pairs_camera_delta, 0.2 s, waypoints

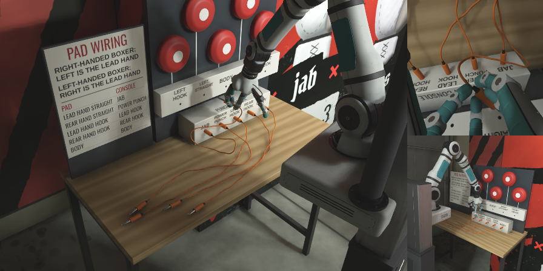R 126 -121 1534, -25 67 70, -87 -47 14, 95, tips 0 -119 127, 12 -4 147, 12 19 148, -13 21 148, -11 -4 147. Base. Camera 942, 1 -83 -56

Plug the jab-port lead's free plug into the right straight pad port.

position x=+41 y=-32 z=+38 rotation rx=-0.2 ry=+6.8 rz=+5.2 grip=-15 thumb thumb_x=+0 thumb_y=+0 thumb_z=+0 index index_x=+0 index_y=+0 index_z=+0 middle middle_x=-13 middle_y=-1 middle_z=-5 ring ring_x=+14 ring_y=-4 ring_z=-5 little little_x=+0 little_y=+0 little_z=+0 | base forward=+0 left=+0 turn_left=+0.0
